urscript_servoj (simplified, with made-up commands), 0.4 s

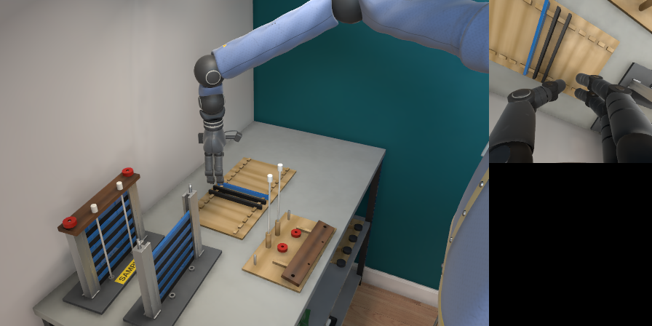R joints 94 38 -118 82 -66 6 21, 860 -349 152, 0 -2 -100, -39 92 -2, 16, tips 0 -20 176, 15 19 178, -15 19 178. Torso joints 866. Base. Camera 218 637 907, 41 -75 -52, -88 -47 -2
servoj([1.6435, 0.6715, -2.0585, 1.4290, -1.1526, 0.0977, 0.3621])
rq_move(228)
set_thumb([0.000, -0.020, 0.176])
set_index([0.015, 0.019, 0.178])
set_middle([-0.015, 0.019, 0.178])
set_torso([0.866])
set_base([0.000, 0.000, 0.0000])

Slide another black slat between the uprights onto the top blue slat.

servoj([1.5420, 0.7116, -2.0465, 1.3393, -1.0967, 0.0589, 0.6262])
set_thumb([0.000, -0.019, 0.176])
set_base([0.000, 0.000, -0.0001])
